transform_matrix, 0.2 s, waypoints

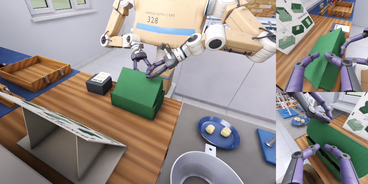R 315 -10 954, 60 61 -52, 71 -71 -1, 10, tips 0 -14 146, 0 13 146. L 387 41 997, 34 -71 -62, -90 -43 0, 11, tips 0 14 145, 0 -14 147. Base. Camera 912 229 1319, -72 -33 -61, -43 90 2
right matrix: 0.375 0.706 0.600 0.315 0.363 -0.708 0.606 -0.010 0.853 -0.010 -0.522 0.954; gripper: 0.010; thumb: 0.000 -0.014 0.146; index: 0.000 0.013 0.146
left matrix: 0.270 -0.902 0.338 0.387 -0.558 -0.432 -0.708 0.041 0.785 0.003 -0.620 0.997; gripper: 0.011; thumb: 0.000 0.014 0.145; index: 0.000 -0.014 0.147
base: 0.000 0.000 0.000

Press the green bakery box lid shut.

right matrix: 0.381 0.643 0.665 0.319 0.317 -0.766 0.559 -0.009 0.869 -0.002 -0.495 0.939; gripper: 0.014; index: 0.000 0.017 0.148
left matrix: 0.255 -0.899 0.355 0.378 -0.523 -0.437 -0.732 0.042 0.813 0.001 -0.582 0.988; gripper: 0.012; thumb: 0.000 0.015 0.146
